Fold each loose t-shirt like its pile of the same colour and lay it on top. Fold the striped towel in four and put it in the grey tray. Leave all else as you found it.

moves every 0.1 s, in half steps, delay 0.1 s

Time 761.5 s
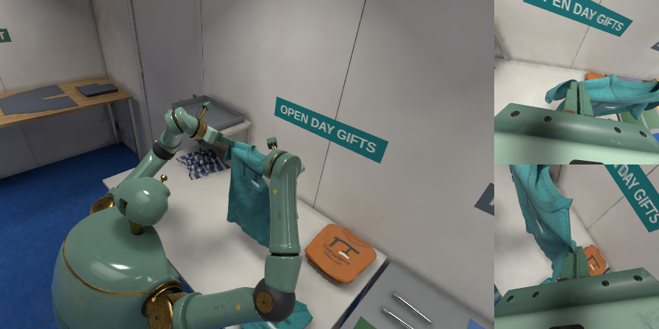C534 R535632425519567572580447528003e522646333 L495632472577553536550485415002e424655493

hold
R493498495498504502500 L502498502502502500500
R489498489497508506500e498498502 L509498505504506501500e502506502
R484496486497512510500e501498506 L515498508506510503500e506508501
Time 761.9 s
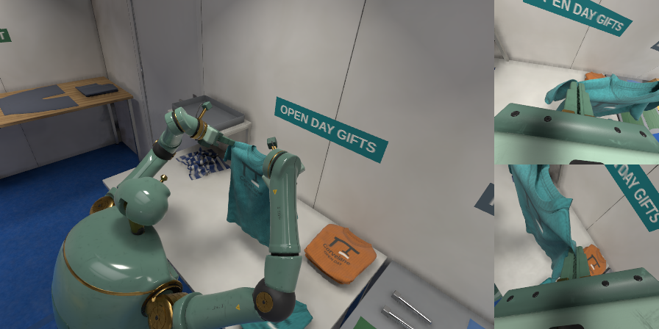C534 R535632425519568571581448528003e522646333 L495632472577553536550486414002e425655493

R480498484496516513500e499496506 L520498512506512503500e510512501
R475496481494520513500e497494508 L524498511508512503500
R473496481492520515500e496492513 L526496511510514503500
R473498481492520515500e496490513 L527496509510516503500
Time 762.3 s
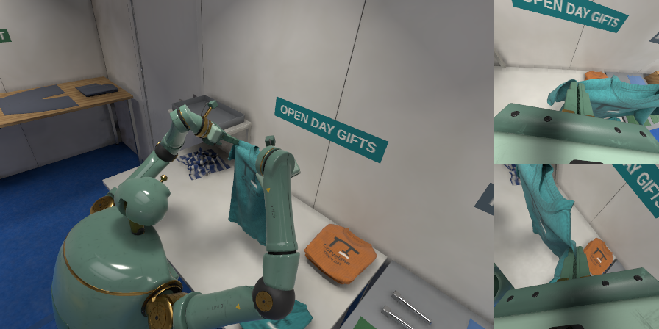C534 R531632421521572567588456520003e522646335 L500632475578553532543491410002e427657493

R474498483494520515500e493488511 L527498507508514503500
R472498483494520515500e491488509 L525498505508514501500
R472498483492520517500e491488511 L525498503510514501500
R472498485492520517500 L525498503510514503500
